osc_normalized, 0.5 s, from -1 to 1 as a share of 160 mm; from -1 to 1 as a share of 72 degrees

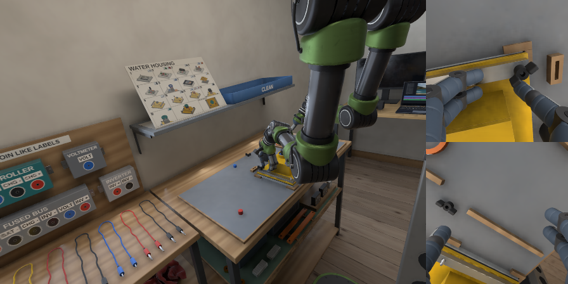R 483 -462 104, 0 1 -100, -77 -64 0, 110, tips 0 -64 145, 12 63 147, -12 63 147. L 478 -98 73, 9 -2 -100, 96 -26 9, 36, tips 0 28 146, 12 -24 147, -12 -24 147. Base. Camera -73 655 586, 74 -58 -35, -65 -74 -16

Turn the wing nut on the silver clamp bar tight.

[0.000, 0.000, 0.000, 0.000, 0.000, 0.000, -0.75, 0.000, 0.000, 0.000, 0.000, 0.000, 0.000, 0.000, 0.000, 0.000, 0.062, 0.162, 0.002, 0.000, 0.000, 0.000, 0.54, 0.000, -0.021, -0.007, 0.000, 0.000, 0.000, 0.000, 0.000, 0.000, 0.000, 0.000, 0.000]
